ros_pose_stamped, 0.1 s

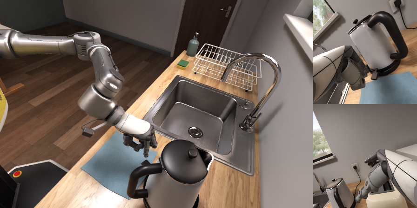R 338 -522 302, 87 26 -43, 42 -83 36, 104, tips 9 -10 133, 25 112 135, 7 113 135, -11 113 131. L 596 -307 89, 28 -24 -93, -79 50 -36, 0, tips 23 -48 87, 19 -51 134, 6 -47 80, -11 -43 71. Camera 456 -592 577, 34 68 -65, 93 -34 14
right_pose: {position: {x: 0.3379, y: -0.5221, z: 0.3020}, orientation: {x: 0.793, y: 0.289, z: 0.535, w: 0.033}}
right_gripper: {position: 0.1037}
right_thumb: {thumb_x: 0.0088, thumb_y: -0.0099, thumb_z: 0.1331}
right_index: {index_x: 0.0249, index_y: 0.1122, index_z: 0.1349}
right_middle: {middle_x: 0.0065, middle_y: 0.1127, middle_z: 0.1354}
right_ring: {ring_x: -0.0114, ring_y: 0.1131, ring_z: 0.1314}
left_pose: {position: {x: 0.5961, y: -0.3065, z: 0.0888}, orientation: {x: -0.471, y: 0.862, z: -0.173, w: 0.067}}
left_gripper: {position: 0.0000}
left_thumb: {thumb_x: 0.0226, thumb_y: -0.0479, thumb_z: 0.0865}
left_index: {index_x: 0.0192, index_y: -0.0509, index_z: 0.1343}
left_middle: {middle_x: 0.0062, middle_y: -0.0469, middle_z: 0.0802}
left_ring: {ring_x: -0.0108, ring_y: -0.0430, ring_z: 0.0710}

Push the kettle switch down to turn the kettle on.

right_pose: {position: {x: 0.3378, y: -0.5221, z: 0.3020}, orientation: {x: 0.793, y: 0.289, z: 0.535, w: 0.034}}
left_pose: {position: {x: 0.5978, y: -0.3113, z: 0.0711}, orientation: {x: -0.471, y: 0.862, z: -0.173, w: 0.067}}
left_thumb: {thumb_x: 0.0224, thumb_y: -0.0481, thumb_z: 0.0869}
left_index: {index_x: 0.0186, index_y: -0.0523, index_z: 0.1350}
left_middle: {middle_x: 0.0062, middle_y: -0.0470, middle_z: 0.0805}
left_ring: {ring_x: -0.0109, ring_y: -0.0430, ring_z: 0.0710}
